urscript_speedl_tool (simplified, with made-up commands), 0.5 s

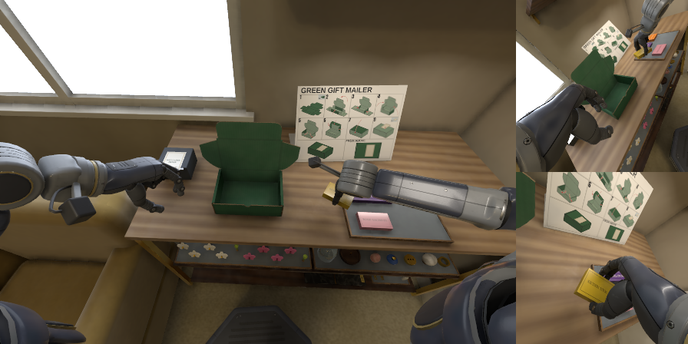R 258 538 360, 0 100 0, 59 0 81, 50, tips 16 13 124, 23 78 125, 6 78 125, -10 42 56, -22 41 51. L -197 380 244, 19 98 2, -59 13 -79, 36, tips 16 -21 125, 24 -72 126, 6 -72 125, -10 -40 66, -21 -39 59. Base. Head -3 50. Camera 647, 0 77 64, 100 0 0

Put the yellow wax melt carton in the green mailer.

right: speedl(in_tool([0.214, -0.112, -0.010, 0.01, 0.01, -0.42]), a=5)
right: rq_move(162)
right: set_thumb([0.000, 0.000, 0.000])
right: set_index([0.000, 0.000, 0.000])
right: set_middle([0.000, 0.000, 0.000])
right: set_ring([0.000, 0.000, 0.000])
right: set_little([0.000, 0.000, 0.000])
left: speedl(in_tool([-0.001, 0.000, 0.000, 0.00, 0.00, 0.00]), a=5)
left: rq_move(158)
left: set_thumb([0.000, 0.000, 0.000])
left: set_index([0.000, 0.000, 0.000])
left: set_middle([0.000, 0.000, 0.000])
left: set_ring([0.000, 0.000, 0.000])
left: set_little([0.000, 0.000, 0.000])
set_base([0.000, 0.000, 0.000])
set_head([0.00, 0.00])
